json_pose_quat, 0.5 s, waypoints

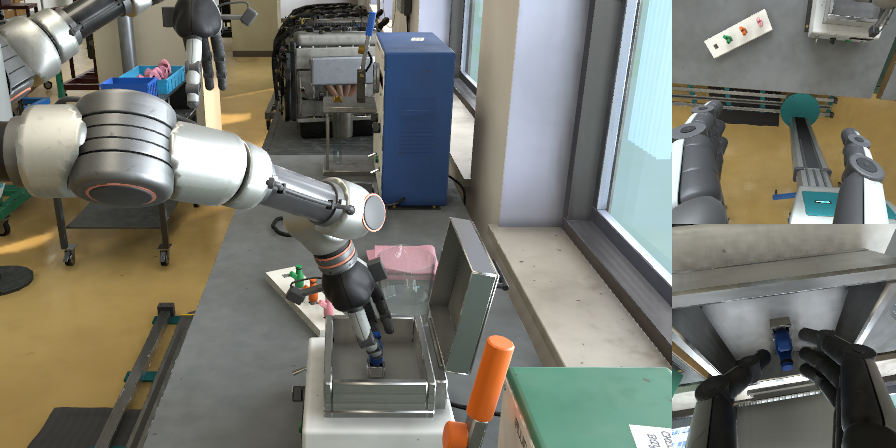R 717 -11 173, 37 9 -92, 0 99 10, 31, tips 0 -24 144, 23 25 146, 0 25 146, -23 25 146. L 434 214 515, 0 0 -100, 0 -100 0, 126, tips 0 76 145, 23 -74 147, 0 -74 147, -23 -74 147. Base. Camera 660 -948 735, 0 93 -37, 100 0 0
{"right": {"position": [0.717, -0.011, 0.173], "rotation": [0.189, 0.010, 0.981, 0.050], "gripper": 0.031, "thumb": [0.000, -0.024, 0.144], "index": [0.023, 0.025, 0.146], "middle": [0.000, 0.025, 0.146], "ring": [-0.023, 0.025, 0.146]}, "left": {"position": [0.434, 0.214, 0.515], "rotation": [0.000, 1.000, 0.001, 0.000], "gripper": 0.126, "thumb": [0.000, 0.076, 0.145], "index": [0.023, -0.074, 0.147], "middle": [0.000, -0.074, 0.147], "ring": [-0.023, -0.074, 0.147]}, "base": [0.000, 0.000, 0.000]}

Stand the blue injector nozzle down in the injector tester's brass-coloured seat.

{"right": {"position": [0.718, -0.011, 0.163], "rotation": [0.190, 0.010, 0.980, 0.051], "gripper": 0.036, "thumb": [0.000, -0.028, 0.145], "index": [0.023, 0.026, 0.146], "middle": [0.000, 0.026, 0.146], "ring": [-0.023, 0.026, 0.146]}}
